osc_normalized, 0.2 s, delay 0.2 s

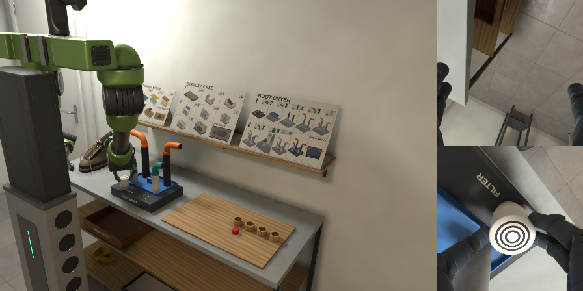R 435 221 916, -5 6 -100, -77 64 8, 39, tips 0 -27 144, 12 28 146, -12 29 146. L 230 478 927, 21 38 -90, -94 -18 -29, 126, tips 0 75 145, 12 -74 147, -12 -74 147. Base. Camera -609 -1021 1700, 80 50 -35, 54 -84 4

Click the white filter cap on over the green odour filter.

[0.001, 0.004, -0.047, 0.000, 0.000, 0.000, 0.62, 0.000, 0.000, 0.000, 0.000, 0.000, 0.000, 0.000, 0.000, 0.000, 0.000, 0.000, 0.000, 0.000, 0.000, 0.000, -1.00, 0.000, 0.000, 0.000, 0.000, 0.000, 0.000, 0.000, 0.000, 0.000, 0.000, 0.000, 0.000]
